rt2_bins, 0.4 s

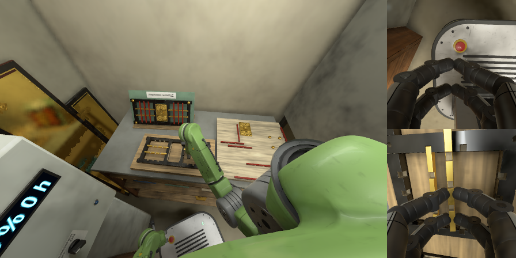R 444 -170 834, 15 -12 -98, -86 48 -19, 1, tips 18 -9 145, 18 8 146, -18 9 145, -18 -8 146. L 159 157 492, 0 0 -100, 0 -100 0, 0, tips 18 9 146, 18 -4 146, -18 -6 146, -18 7 146. Base. Head -22 50. Camera 101 -29 1495, 59 -24 -77, -38 -92 0

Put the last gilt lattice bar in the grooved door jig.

0 128 144 124 128 127 128 255 128 128 128 128 128 128 128 128 128 128 128 128 128 128 128 128 128 128 255 128 128 128 128 128 128 128 128 128 128 128 128 128 128 128 128 128
